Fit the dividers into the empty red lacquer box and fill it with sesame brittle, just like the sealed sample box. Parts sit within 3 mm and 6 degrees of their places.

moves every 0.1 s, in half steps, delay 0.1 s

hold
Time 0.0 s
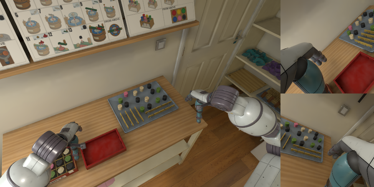C548 R573678382500600500482500598119t521486652i530630654m506630655e672684330 L424689337500600500520500402119t521514652i530370654m506370654e367701240

hold
Ri501500500m501500500
Ri503500500m502500500
Rm503500500
Ri503501500
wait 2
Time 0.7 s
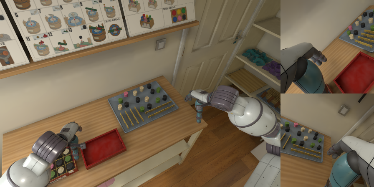C548 R573678382500600500482500598119t521486652i533630654m509630655e672684330 L424689337500600500520500402119t521514652i530370654m506370654e367701240

hold
Ri500497501 L499500497
Rt500503501i500494501m500496500 L497504488
Rt500507501i500491501m500493500 L493510471
Rt500510501i500490500m500490500 L485520443
Rt500511501i500490500m500489500 L479526419
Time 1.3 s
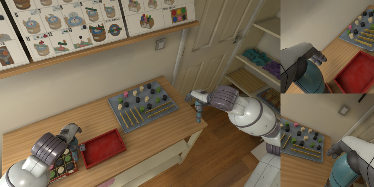C548 R573678382500600500482500598116t521489653i534624655m509627654e672684330 L423690334500600500520500402119t521514652i530370654m506370654e367702238

Rt500510500i500490500m500489500 L474532404
Rt500511500i500489500m500489500 L473534397
Rt500511500i500489500m500489500 L473536397
Rt500511500i500489500m500489500 L473534397
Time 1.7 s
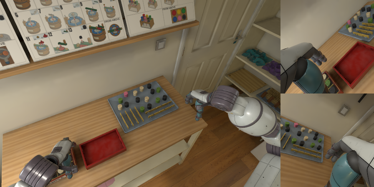C548 R573678382500600500482500598089t522503653i534611655m509613654e672684330 L418696316499600501520501402119t521514652i530370654m506370654e367710217

Rt500511500i500489500m500489500 L477530407
Rt500510500i500489500m500489500 L480524421499500497500
Rt500509500i500489500m500488500 L485518445
Rt500509500i500489500m500488500 L490512467
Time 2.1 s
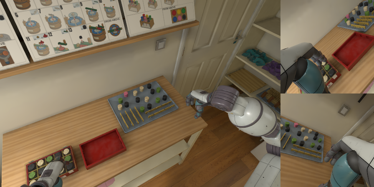C548 R573678381500600500482500598062t521516653i534597655m509600655e672684330 L414702297499600501520501402119t521514652i530370654m506370654e371718193

Rt500509500i500489500m500489500 L497506488e509500475
Rt500510500i500489500m500489500 L499502497e502498490
Rt500510500i500494500m500493500 Le499498502
Rt500511500i500495500m500495500
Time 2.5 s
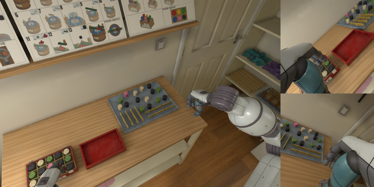C548 R573678382500600500482500598037t521526654i534583655m509585655e672684330 L412704292500600500520500402119t521514652i530370654m506370654e373719187

Rt500501500m500499500
Rt501509497i499493498m500493498 B501498503
Rt500502500i500499500m500498500 B503492510
Rt500504499i500499499m500499499 B506485519
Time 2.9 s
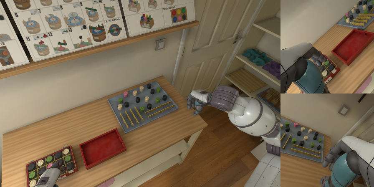C548 R572678382500600500482500598024t522534653i534577655m509580654e672684330 L412704292500600500520500402119t521514652i530370654m506370654e373719187

Rt500511498i499496499m500497499 B509478528
Rt499499500i500502500m500500501 B511473535
Rt500501500i500500501m500499500 B513468541
Rt500495502i501504501m500502501 B514466544
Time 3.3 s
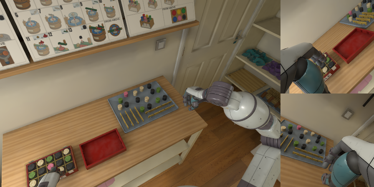C548 R567678388500600500475500597012t522543651i533574653m509576653e670684344 L414704287500600500527500404119t521514652i530370654m506370654e383719179

B515465546
Rt500498501 B515465545
B514467542
B512471538
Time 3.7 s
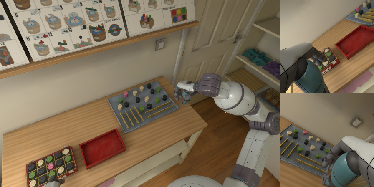C548 R557678399500600500462500593019t522538653i534578654m509578654e664684368 L418704279500600500539500408119t521514652i530370654m506370654e401719168

B510476531
B508482524
B505489514
hold
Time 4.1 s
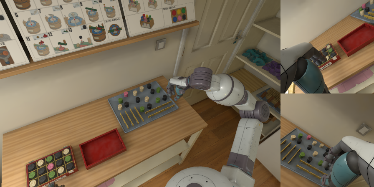C548 R549678406500600500454500589020t521538653i534578654m509578654e658684385 L421704274500600500547500412119t521514652i530370654m506370654e414719161

hold
hold
hold
hold
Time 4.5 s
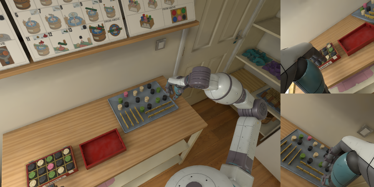C548 R547678406500600500453500588020t521538653i534578654m509578654e658684386 L421704273500600500548500412119t521514652i530370654m506370654e415719161

hold
R501494498e493504506 L501494498e508484491
R502478496e484506512 L502482496e521456472
R502462496e475498517 L502466496e529430463
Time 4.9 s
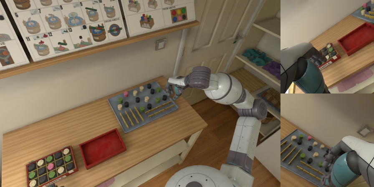C548 R548677406500600500453500588020t521538653i534578654m509578654e657684387 L421704273500600500548500412119t521514652i530370654m506370654e416718160

R503452497502500501500e474488515 L501452498502500501500e532416462
R501452498e478480510 L501450498e528418466
R500452500e482474507 L501452498e526420470
R499454502e486468503 L498454499e525424474
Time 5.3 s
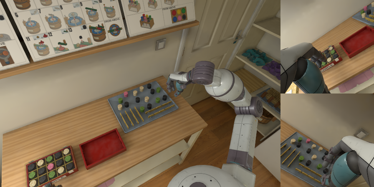C548 R548668405499600501453499588020t521538653i534578654m509578654e652683389 L422695273499600500548500412119t521514652i530370654m506370654e421703154

R500464500e491472500 L498464499e520436478
R500464500e491472500 L500464500e518440479
R500460500e489470500 L500458500e520432480
R500460500e491470500 L500460500e519434482
